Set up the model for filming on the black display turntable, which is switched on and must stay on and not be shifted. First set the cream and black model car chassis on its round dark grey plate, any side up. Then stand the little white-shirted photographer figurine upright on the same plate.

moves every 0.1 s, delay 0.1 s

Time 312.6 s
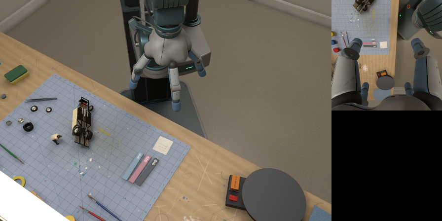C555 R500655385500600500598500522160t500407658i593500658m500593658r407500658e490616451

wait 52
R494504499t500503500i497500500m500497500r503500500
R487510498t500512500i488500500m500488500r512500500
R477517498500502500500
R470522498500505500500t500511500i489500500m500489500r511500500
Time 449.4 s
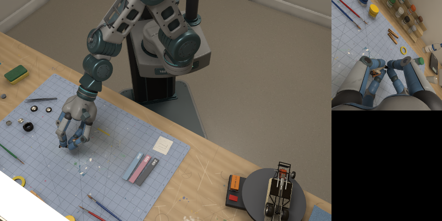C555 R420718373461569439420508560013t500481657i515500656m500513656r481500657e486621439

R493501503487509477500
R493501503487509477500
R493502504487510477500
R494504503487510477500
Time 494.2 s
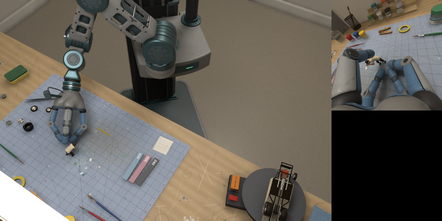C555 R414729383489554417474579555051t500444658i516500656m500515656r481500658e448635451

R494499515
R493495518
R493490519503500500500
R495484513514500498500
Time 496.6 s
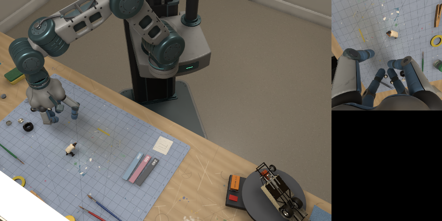C555 R411707392500600500400500507052t500444658i516500656m500515656r481500658e470624430

hold
hold
hold
hold
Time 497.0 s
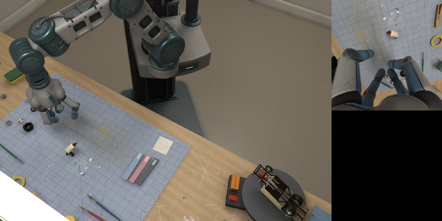C555 R411707392500600500400500507052t500444658i516500656m500515656r481500658e470624430

hold
hold
hold
hold
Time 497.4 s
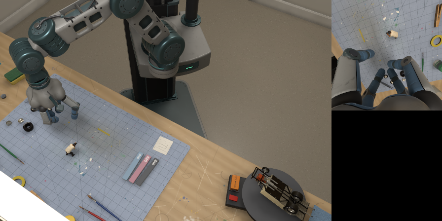C555 R411707392500600500400500507052t500444658i516500656m500515656r481500658e470624430

hold
hold
hold
hold
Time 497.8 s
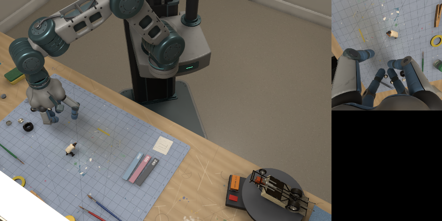C555 R411707392500600500400500507052t500444658i516500656m500515656r481500658e470624430

hold
hold
hold
hold
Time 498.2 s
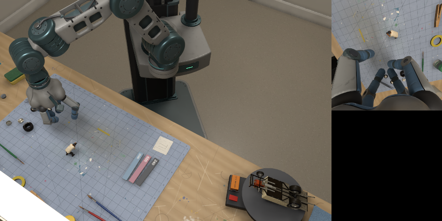C555 R411707392500600500400500507052t500444658i516500656m500515656r481500658e470624430

hold
hold
hold
hold
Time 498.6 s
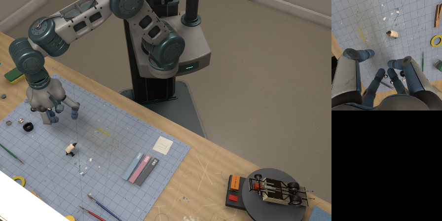C555 R411707392500600500400500507052t500444658i516500656m500515656r481500658e470624430

hold
hold
hold
hold
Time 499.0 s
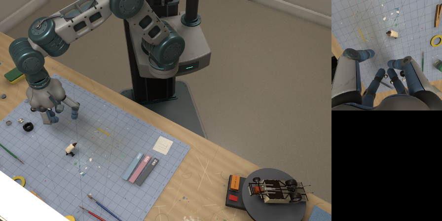C555 R411707392500600500400500507052t500444658i516500656m500515656r481500658e470624430

hold
hold
hold
hold
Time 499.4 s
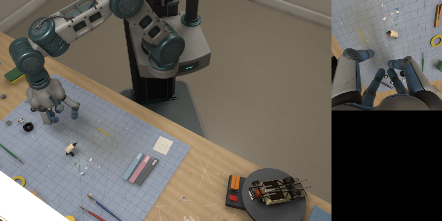C555 R411707392500600500400500507052t500444658i516500656m500515656r481500658e470624430

hold
hold
hold
hold
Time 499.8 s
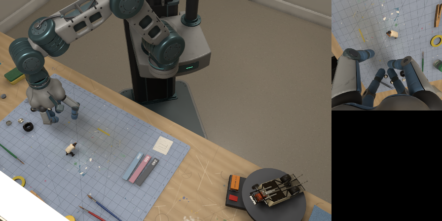C555 R411707392500600500400500507052t500444658i516500656m500515656r481500658e470624430

hold
hold
hold
hold
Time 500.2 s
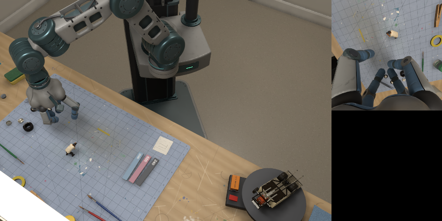C555 R411707392500600500400500507052t500444658i516500656m500515656r481500658e470624430

hold
hold
hold
hold
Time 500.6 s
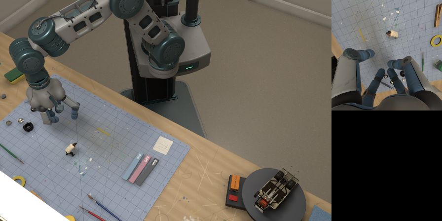C555 R411707392500600500400500507052t500444658i516500656m500515656r481500658e470624430

hold
hold
Rr499500500
Rt500495501i513500505m500509504r486500504
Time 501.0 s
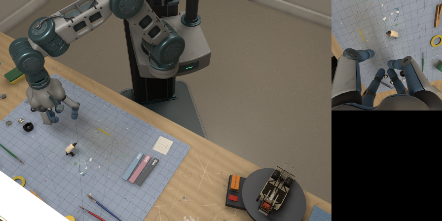C555 R411707392500600500400500507052t500444658i516500656m500515656r481500658e470624430

Rt500483502i547500509m500533509r457500507
Rt500471501i586500497m500558507r417500494
Rt500471499i587500485m500561501r417500484
Rm500552493
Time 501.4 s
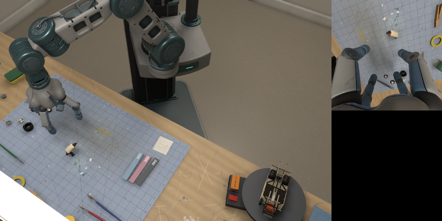C555 R411707392500600500400500507110t500423660i571500664m500552665r428500664e470624430

Rt500489498i530500484
Ri514500490m500516495r486500490
Ri512500490r488500491
hold
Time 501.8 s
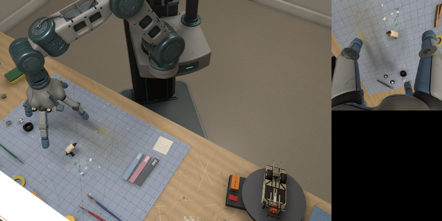C555 R411707392500600500400500507160t500407658i618500643m500593658r382500643e470624430

R501501498500496501500t500509500m500490500r494500495
R504502492500485502500t500512500m500488500
R506502487500475503500t500511500m500488500r499500499
R506502487500466504500t500510499m500490499
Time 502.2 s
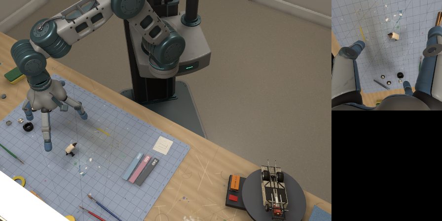C555 R412708389498600499401498487145t500418658i624500638m500582658r376500638e471624429

R505502488499462505500t500511500m500489500
R505502489498460505500t500511500m500489500
R506503489497460504500t500512500m500488500
R505503489497460503500t500511500m500489500
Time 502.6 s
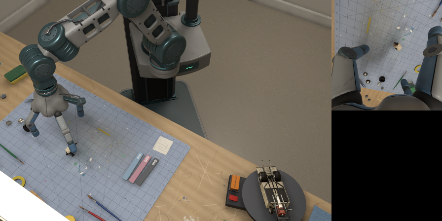C555 R414709384493600494425490435120t500431658i624500638m500570658r376500638e474623430

R504503490496461503500t500511500m500489500
R504503490496461502500t500511500m500488500
R504503489496460502500t500512500m500488500
R504504489496460501500t500512500m500488500
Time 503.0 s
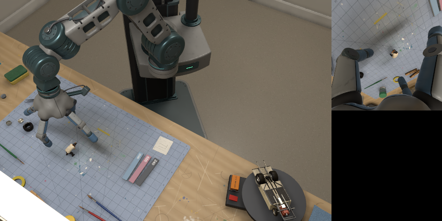C555 R416710379496599485475484405093t500445658i624500638m500557658r376500638e473623431

R504505489497461500500t500512500m500488500
R504505488499461500500t500512500m500488500
R504507487500467500500t500513500m500488500
R504510488500480499500t500513500m500487500
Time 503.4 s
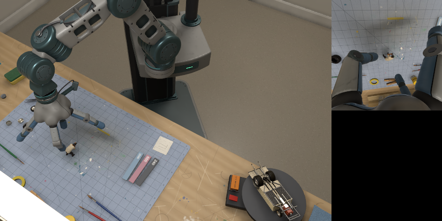C555 R418712374504598482524482405068t500458658i624500638m500545658r376500638e468624430

R504510491t500513500m500487500
R502506496500499500500t500506500m500488500
R501501499t500505500m500494500
Rt500502499m500498499
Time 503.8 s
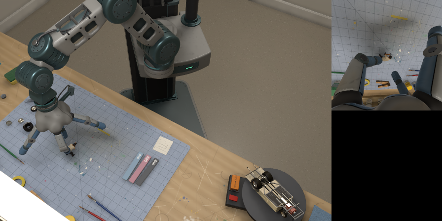C555 R419715371507598483535482408040t500471658i624500638m500530658r376500638e465626427

Rt500505498i498500502m500495498r502500501
Rt500501500i501500500m500498500r500500499
Rr499500499
Rt500498501
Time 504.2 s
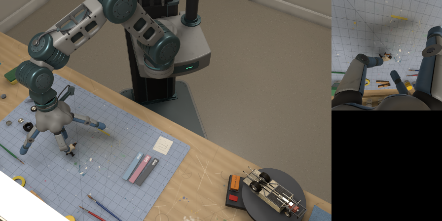C555 R419715371506598483535482408034t500474657i624500638m500527657r377500639e465626427

Rr499500500
hold
hold
hold
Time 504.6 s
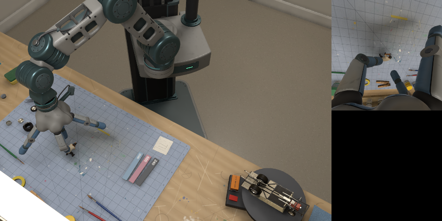C555 R419715371506598483535482408036t500472658i625500638m500528658r376500638e465626427

hold
hold
hold
hold
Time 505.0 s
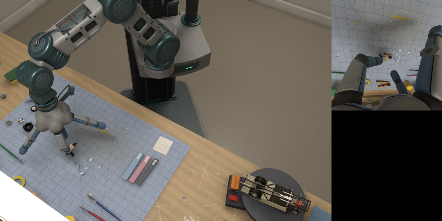C555 R419715371506598483535482408036t500472658i625500638m500528658r376500638e465626427

hold
hold
hold
hold
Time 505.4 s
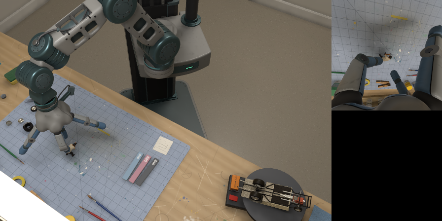C555 R419715371506598483535482408036t500472658i625500638m500528658r376500638e465626427

hold
hold
hold
hold
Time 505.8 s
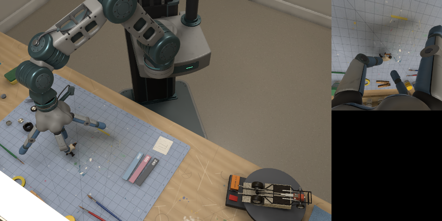C555 R419715371506598483535482408036t500472658i625500638m500528658r376500638e465626427

hold
hold
hold
hold
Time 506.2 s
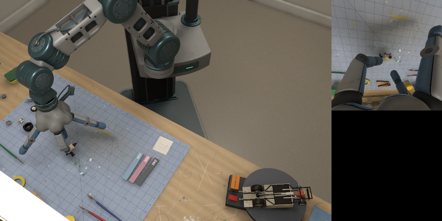C555 R419715371506598483535482408036t500472658i625500638m500528658r376500638e465626427

hold
hold
hold
hold
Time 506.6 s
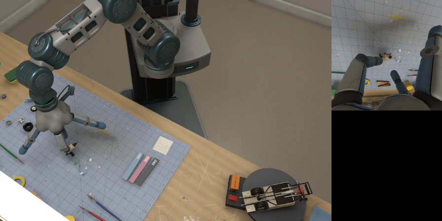C555 R419715371506598483535482408036t500472658i625500638m500528658r376500638e465626427

hold
hold
hold
hold
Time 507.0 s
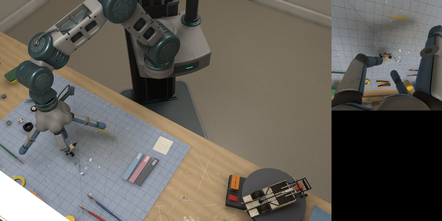C555 R419715371506598483535482408036t500472658i625500638m500528658r376500638e465626427

hold
hold
hold
hold
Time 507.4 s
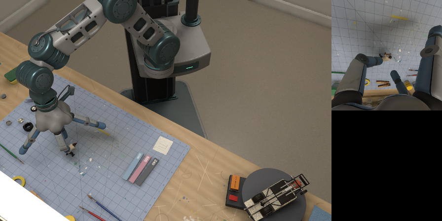C555 R419715371506598483535482408036t500472658i625500638m500528658r376500638e465626427

hold
hold
hold
hold
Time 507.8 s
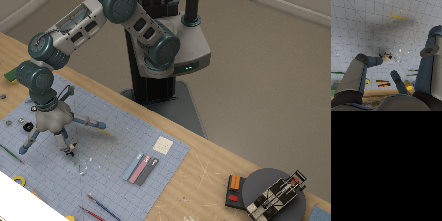C555 R419715371506598483535482408036t500472658i625500638m500528658r376500638e465626427

hold
hold
hold
hold
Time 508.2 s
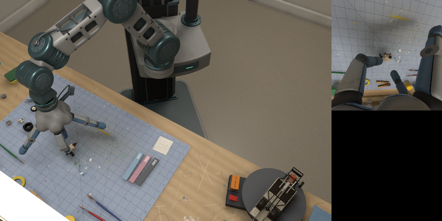C555 R419715371506598483535482408036t500472658i625500638m500528658r376500638e465626427

hold
R500506500
R500512500500501500500
R500516500500502500500
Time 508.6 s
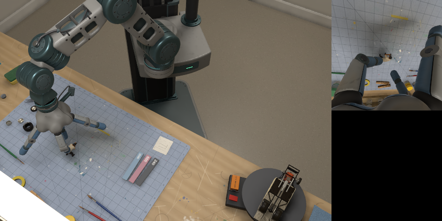C555 R419718371507598483534482408036t500472658i625500638m500528658r376500638e465626426

R500517500
R500516500500501500500
R500514500
R500510500
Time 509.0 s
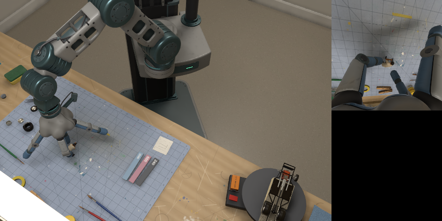C555 R419724371506598483533482407036t500472658i625500638m500528658r376500638e463628425

R501507501
R500504500
hold
R500500500
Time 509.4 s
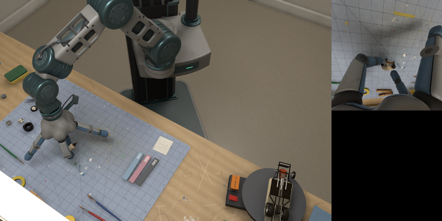C555 R419726371506598483533482407036t500472658i625500638m500528658r376500638e463628424

hold
hold
hold
hold
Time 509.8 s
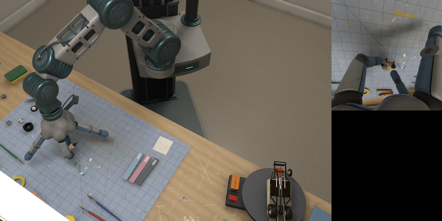C555 R419726371506598483533482407036t500472658i625500638m500528658r376500638e463628424

hold
hold
hold
hold
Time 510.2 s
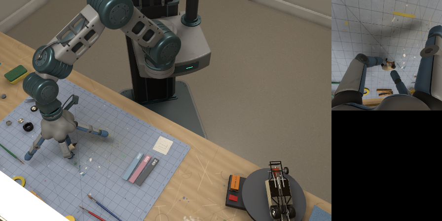C555 R419726371506598483533482407036t500472658i625500638m500528658r376500638e463628424

Rt500511500m500489500
Rt500503499i499500501m500496499r501500501
Rt500503500m500496500r500500499
Rt500506500m500494500r500500499
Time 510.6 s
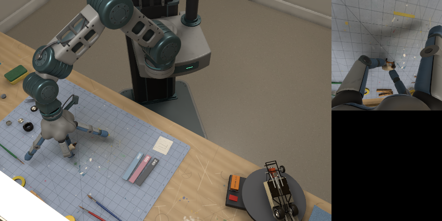C555 R419726371506598483533482407025t500478657i624500638m500522657r376500638e463628424

Rt500504500m500495500r499500499
Rt500505500m500495500
Rt500502499m500496499r500500501
Rt500504499i498500502m500495498r504500504
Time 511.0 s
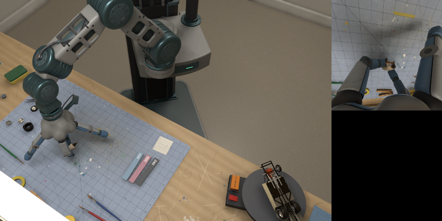C555 R419726371506598483533482407016t500482658i624500638m500518658r375500637e463628424

Ri496500504r507500506
Ri495500504
Rt500503499i496500504m500495498
Rr505500504
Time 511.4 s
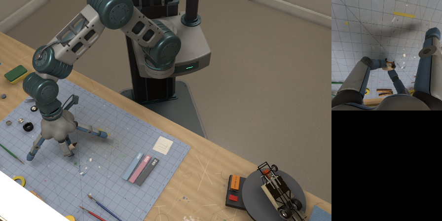C555 R419726371506598483533482407015t500484657i619500643m500517658r382500643e463628424

Ri495500503r506500504
Ri498500502
hold
Ri496500503r502500501
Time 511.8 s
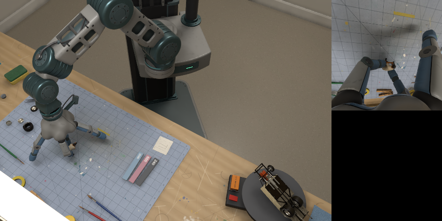C555 R419726371506598483533482407014t500484657i616500645m500517658r388500647e463628424

Ri499500501
R500496500
R500491500
R500485500
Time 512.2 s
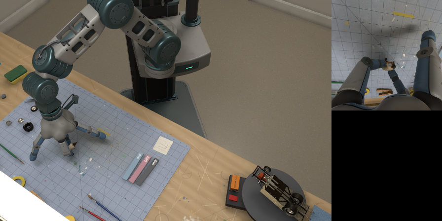C555 R419725371506598483533482407014t500484657i615500646m500517658r389500648e463628425

R500482500i502500499
R500486500
hold
hold
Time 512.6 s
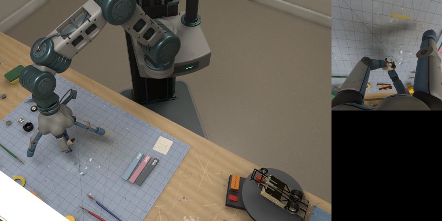C555 R419719371506598483533482407014t500484657i616500645m500517658r389500648e465626426

hold
hold
hold
hold
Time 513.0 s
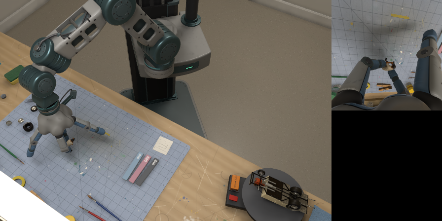C555 R419719371506598483533482407014t500484657i617500645m500517658r389500648e464627426

R501490500
R503479499
R510469499500501500500
R519465497500502500500
